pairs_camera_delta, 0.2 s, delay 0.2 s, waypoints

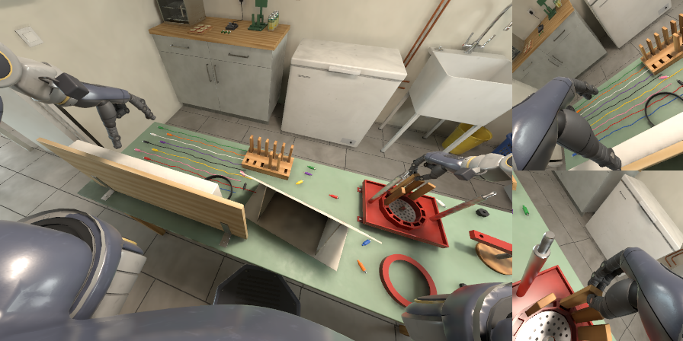R 577 16 616, -1 54 84, -19 -83 53, 7, tips 15 35 124, 23 57 126, 6 57 125, -10 42 56, -22 41 51. L -319 -110 447, 0 59 81, -33 77 -56, 96, tips 15 12 123, 23 -106 124, 6 -106 125, -10 -40 66, -21 -39 60. Base. Camera 1470, 0 -59 -81

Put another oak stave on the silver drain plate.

R: position x=+4 y=+2 z=+1 rotation rx=-0.2 ry=+0.4 rz=+0.0 grip=-7 thumb thumb_x=+2 thumb_y=+18 thumb_z=-7 index index_x=-2 index_y=-11 index_z=-4 middle middle_x=-1 middle_y=-8 middle_z=-4 ring ring_x=+0 ring_y=+0 ring_z=+0 little little_x=+0 little_y=+0 little_z=+0 | L: position x=-1 y=+0 z=+1 rotation rx=-0.2 ry=+0.0 rz=+0.2 thumb thumb_x=+0 thumb_y=+0 thumb_z=+0 index index_x=+0 index_y=+0 index_z=+0 middle middle_x=+0 middle_y=+0 middle_z=+0 little little_x=+0 little_y=+0 little_z=+0 | base forward=+0 left=+0 turn_left=+0.0
